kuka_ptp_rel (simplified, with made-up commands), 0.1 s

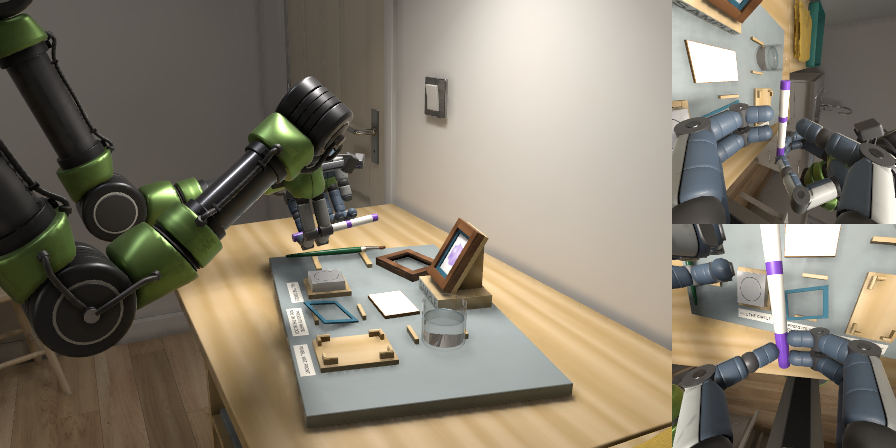R joints -25 19 106 50 -97 118, 503 92 997, 8 24 -97, 23 -95 -22, 7, tips 0 -13 128, 12 11 130, -12 11 130. L joints 18 13 89 106 -94 96, 576 135 1026, 24 -87 -42, -3 -44 90, 22, tips 0 20 129, 12 -19 131, -12 -19 131. Torso joints 639. Base. Camera 384 -812 1310, 17 94 -30, 98 -18 -2

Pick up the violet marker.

R: GRIP(0.0)
L: GRIP(22.1)
